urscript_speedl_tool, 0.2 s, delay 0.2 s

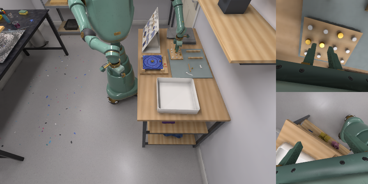R -149 739 644, 0 100 0, -76 0 64, 110. L 368 939 1181, 0 100 1, 2 1 -100, 30. Base. Camera 1797, -1 82 58, 100 2 0

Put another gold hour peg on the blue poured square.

speedl(in_tool([0.000, 0.000, 0.000, 0.00, 0.00, 0.00]), a=5) # right
rq_move(0) # right
speedl(in_tool([0.001, 0.000, 0.037, 0.01, -0.01, 0.00]), a=5) # left
rq_move(184) # left
set_base([0.000, 0.000, 0.00])
